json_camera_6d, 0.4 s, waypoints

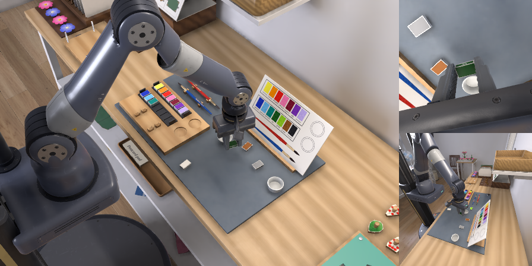R 98 31 1274, 2 64 77, -94 28 -21, 29. Base. Camera 1056, -1 -65 -76
{"arm": {"position": [0.098, 0.031, 1.274], "rotation": [0.347, 0.715, -0.607, -0.937, 0.280, -0.207], "gripper": 0.029}, "base": [0.000, 0.000, 0.000]}

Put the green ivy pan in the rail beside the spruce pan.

{"arm": {"position": [-0.015, -0.051, 1.312], "rotation": [0.479, 0.667, -0.571, -0.878, 0.374, -0.299], "gripper": 0.023}, "base": [0.000, 0.000, 0.000]}
